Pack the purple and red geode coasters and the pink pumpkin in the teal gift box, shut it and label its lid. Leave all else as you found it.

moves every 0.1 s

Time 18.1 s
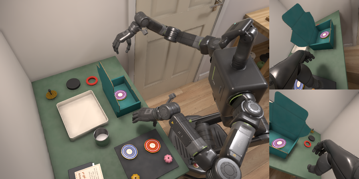C552 R486710489486598484408481466043t515517624i521576626m504575625r488575622l472572609e573712536 L522733378500600501590500456084t515503624i521404625m504404625r487404622l472402606e584689301

R462500477498496503500t500504500i500495500m500495500r500495500l500495500 L520505447499487500500
R463500478499496504500t500504500i500494500m500495500r500495500l500495500 L520505448499487500500
R465500480499496504500t500504500i500495500m500495500r500495500l500495500 L517505454499489500500
R470500483498496503500t500504500i500494500m500495500r500495500l500495500 L514504464500491499500
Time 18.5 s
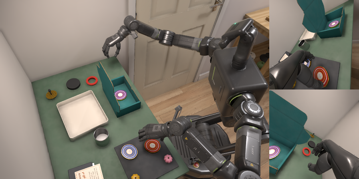C552 R471710480483597482411477461032t515522624i521569626m504569625r488568622l472566609e563711524 L529735358500600500596500472084t515503624i521404625m504404625r487404622l472402606e602691291

R482499490t500505500i500494500m500495500r500495500l500495500 L508502480500495499500
Rt500505500i500494500m500495500r500495500l501495500 L503499493
R500499502t500505500i500494500m500495500r500495500l501495500
Rt500505500i500494500m500495500r500495500l500495500 L501498501
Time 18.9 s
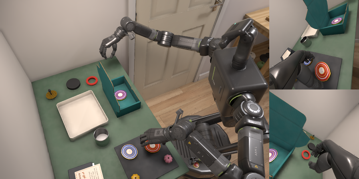C552 R468710478483597480412476460021t515527624i521562626m504563625r488563622l473560609e560709520 L530736354500600500597500475084t515503624i521404625m504404625r487404622l472402606e607692289

R501499501t500505500i500494500m500495500r500495500l500495500
Rt500505500i500494500m500495500r500495500l500495500
Rt500505500i500494500m500495500r500495500l500496500
Rt500505500i500494500m500495500r500495500
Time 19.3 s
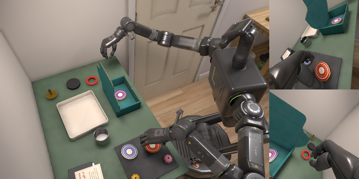C552 R467710478483596480412476460006t515534624i521554626m504556626r488556622l472554609e560710520 L530736354500600500597500475084t515503624i521404625m504404625r488404622l472402606e607692289

Rt500505500m500495500r500495500
Rt499505500m500495500r500496500 Lt500502500i500498500m500498500r500498500l500499499
Rt499505500 L500506501t500507499i500494500m500492500r500492500l500495497
Rt500505500 L500515501t500509499i500494500m500490500l500493496
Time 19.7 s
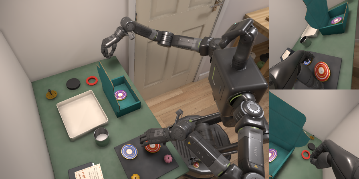C552 R468710478483596480412476460000t515539625i521551626m504551626r488551622l472553609e560710520 L530737354500600500597500475090t515505624i521400626m504401626r487400622l473403606e607692289

Rt501506498i500496498m500498499 L501522500i500494499r500493500l499494497e501503499
Rt501512496i500493497m500497498 L501523500l499494497
Rt502517493i499490496m500496498 L501521500
Rt501512496i499493498m500498499 L501520501
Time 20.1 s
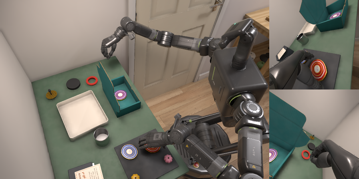C552 R468710478483596480412476460000t515543624i521551626m504549625r488551622l472553609e560710520 L530747354501600500597499475096t515512623i521396625m504394625r487393622l472396602e607694289

Rt501502499i499497499m500500499 L501512501
Rt501501499i500497499m500500499 L501504500
Rt501501499i500498499m500499500
Rm500500501 L501499500
hold
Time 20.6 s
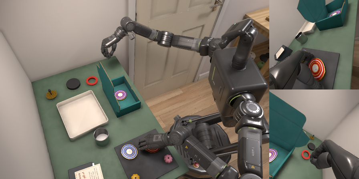C552 R468710478483596480412476460000t514540624i521549625m504549625r488551622l472553609e560710520 L530749354500600500597500475096t515512623i521396625m504394625r487393622l472395602e607695289

hold
hold
L500499501
Rt501504499
Ri500501500 L501499501
hold
L501498501
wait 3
Ri501502500
hold
Rt500504498
hold
Lt500492502i500504501m500504500r500504500l500503502
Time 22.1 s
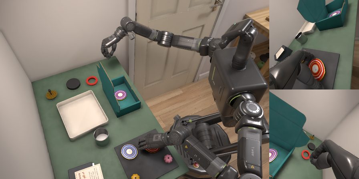C552 R468710478483596480412476460000t514539624i522548625m504550625r488551622l472553609e560710520 L530749354500600500597500475096t515512623i521396625m504394625r487393622l472395602e606695289

Rt501503499i500502500 Lt500486502i500509501m500510500r500509500l500507504
Lt500485501i500510500m500512500r500511500l500509505
Lt500490500m500512500r500511500l501509504
Lt500505500i500491498m500512500r500511500l501510504
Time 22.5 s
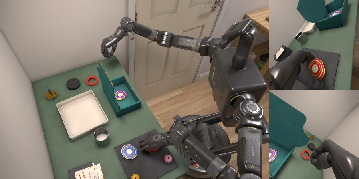C552 R468710478483596480412476460000t514539624i521548625m504550625r488551622l472553609e560710520 L530749354501600500597500475079t515499625i521406626m504406625r487406622l472405607e606695289

Lt500498500i500496500m501500500r500503500l500502501
Lt500486501i500504501m500499500
Lt501473500i499513502m500499500
L501495500t501475499i500509500m500506500
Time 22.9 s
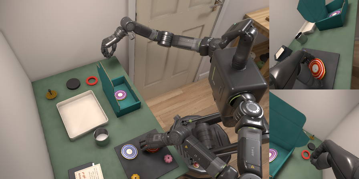C552 R468710478483596480412476460000t514539624i521548625m504550625r488551622l472553609e560710520 L530749355500600500597500475078t515498625i521405627m504405626r487409622l472407608e606695289

L501485501m500507499
L499475506500501501500t501478499i500511500m500508499
L494471520500505500500t501480499m500510500
L488473535500509500500
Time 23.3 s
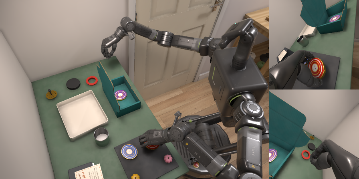C552 R468710478483596480412476460000t514539624i521548625m504550625r488551622l472553609e560710520 L529742358500600500596500473076t515495625i521404626m504404625r487409622l472407608e604693290

L484477545500511500500e458489519
L483482549500512500500e456489523
L483483551500513500500e456490527
L483484551500513501500e457491531
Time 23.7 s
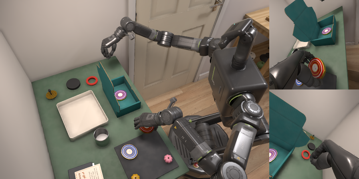C552 R467710479483597480412476460000t514539624i521548625m504550625r488551622l472553609e560710520 L522734377501600500590499457076t516496625i521404626m504405625r487409622l472407608e587689299

L481485550500513501500
L479487550500513501500
L476489549500513500500
L475492548501513500500t499480499m501509500
